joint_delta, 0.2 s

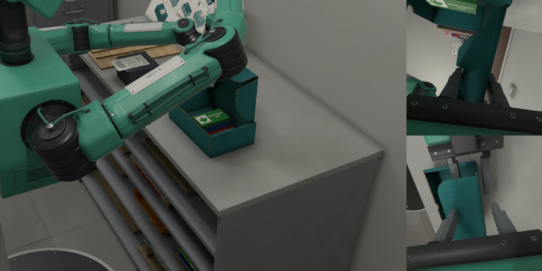R joints 112 4 -100 63 -67 93 -34, 659 47 1012, 0 0 -100, 100 3 0, 59. L joints 66 40 -62 87 139 -52 111, 662 67 947, 2 -99 -17, 100 2 0, 42. Torso joints 489. Base. Camera -202 -1226 1777, 44 69 -57, 86 -51 5

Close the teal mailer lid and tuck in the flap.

R499501500503498495503499 L493523504536499515513518 B500500500
